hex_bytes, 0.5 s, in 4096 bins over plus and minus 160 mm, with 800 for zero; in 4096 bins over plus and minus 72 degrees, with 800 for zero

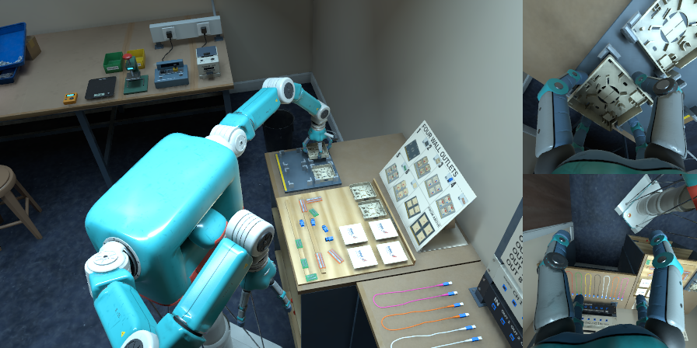R -64 856 517, 0 100 0, 47 0 88, 126, tips 0 -73 123, 72 0 123, 0 72 123, -72 0 123. L 163 1291 1494, -1 100 1, 14 2 -99, 81, tips 0 47 123, 47 0 123, 0 -47 123, -47 0 123. Base. Camera 2170, -5 69 72, 100 7 0

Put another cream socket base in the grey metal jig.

8008008008008008000008008008008008008008008008008008008007FD80091180080080079D800800800800800800800800800800800800800800800
